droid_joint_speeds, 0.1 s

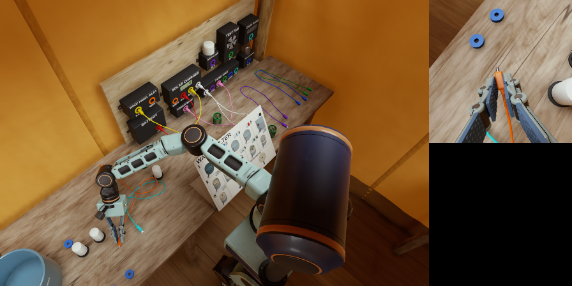R joints 4 92 75 71 -53 68 -83, 441 406 72, -41 36 -84, 66 75 0, 12. Torso joints 421. Base. Camera -60 385 1229, 39 -41 -82, -72 -70 1

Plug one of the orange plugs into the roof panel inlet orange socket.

[0.35, -0.22, 0.30, 0.20, 0.15, 0.14, 0.28, 1.00, 0.010, 0.000, 0.000, 0.00]
